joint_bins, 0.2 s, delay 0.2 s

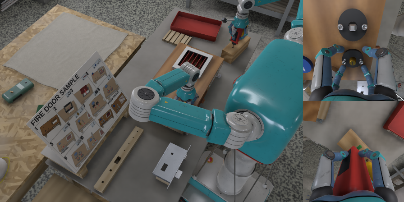R joints 69 98 -74 124 -83 76 -45, 349 -406 155, -1 1 -100, -5 -100 -1, 35, tips 0 -25 121, 24 0 122, 0 24 122, -24 0 122. L joints 93 48 -89 127 -90 74 -29, 323 123 126, 0 0 -100, -59 -81 0, 61, tips 0 37 123, 37 0 123, 0 -38 123, -38 0 123. Torso joints 440. Base. Camera -56 842 1229, 37 -47 -80, -79 -62 -1

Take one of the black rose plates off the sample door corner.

128 128 128 128 128 128 128 86 128 125 128 131 128 128 128 130 128 126 128 128 128 128 128 128 128 128 128 104 128 125 128 126 128 128 128 127 128 126 128 128 128 128 128 128
